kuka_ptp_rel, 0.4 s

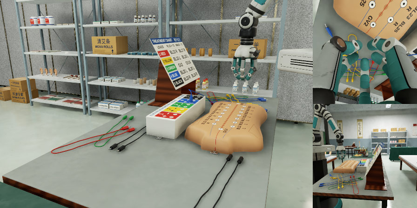R joints -32 15 134 1 31 7, 376 202 188, 0 1 -100, 91 42 0, 25, tips 0 -21 147, 20 -7 147, 12 17 147, -12 17 147, -20 -6 146. Torso joints 767. Base. Camera -628 981 395, 91 -31 -27, -32 -95 -1

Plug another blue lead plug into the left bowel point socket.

PTP_REL {A1 15.14, A2 -0.08, A3 6.06, A4 0.33, A5 -6.03, A6 -5.82}
GRIP(25.6)
